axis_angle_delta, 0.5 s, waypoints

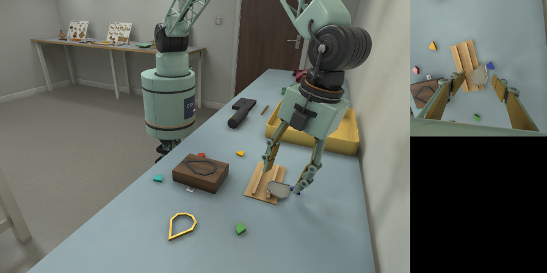R 721 -543 64, -17 5 -98, 92 -35 -18, 86. Camera 759 -1137 462, -38 81 -46, 90 43 2

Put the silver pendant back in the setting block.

position: -0.5 -1.2 -3.1; rotation: -0.69 0.62 -0.36 9.3; gripper: 7.1
